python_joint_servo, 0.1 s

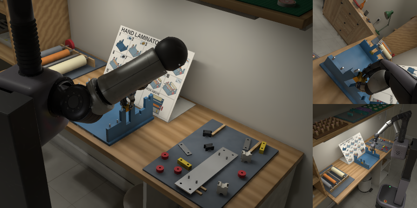R joints 143 46 20 124 -32 -26 -61, 393 -104 981, -1 -3 -100, 21 98 -3, 16, tips 12 24 104, 17 53 105, 3 53 105, -11 68 102. Torso joints 815. Base. Camera -654 -753 1779, 75 38 -54, 46 -89 2
arm.servo_j([2.502, 0.810, 0.344, 2.161, -0.553, -0.461, -1.057])
arm.gripper.move(0.016)
arm.move_thumb(0.012, 0.024, 0.104)
arm.move_index(0.017, 0.053, 0.105)
arm.move_middle(0.003, 0.053, 0.105)
arm.move_ring(-0.011, 0.068, 0.102)
torso.move(0.815)
base.move(0.000, 0.000, 0.000)

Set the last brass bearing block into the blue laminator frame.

arm.servo_j([2.488, 0.803, 0.343, 2.162, -0.558, -0.446, -1.059])
arm.gripper.move(0.001)
arm.move_thumb(0.014, 0.033, 0.102)
arm.move_index(0.017, 0.048, 0.104)
arm.move_middle(0.003, 0.050, 0.104)
